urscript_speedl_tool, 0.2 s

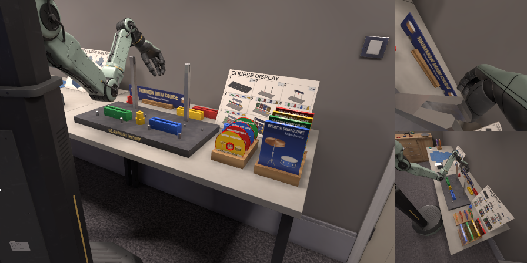R -201 269 1327, 43 87 -25, 39 7 92, 43, tips 19 25 149, 31 87 150, 8 87 149, -14 48 79. Base. Camera 485, 2 41 91, 100 -4 0

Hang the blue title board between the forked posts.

speedl(in_tool([0.109, 0.174, -0.012, 0.04, -0.39, 0.13]), a=5)
rq_move(159)
set_thumb([0.000, 0.000, 0.000])
set_index([0.000, 0.000, 0.000])
set_middle([0.000, 0.000, 0.000])
set_ring([0.000, 0.000, 0.000])
set_base([0.000, 0.000, 0.00])
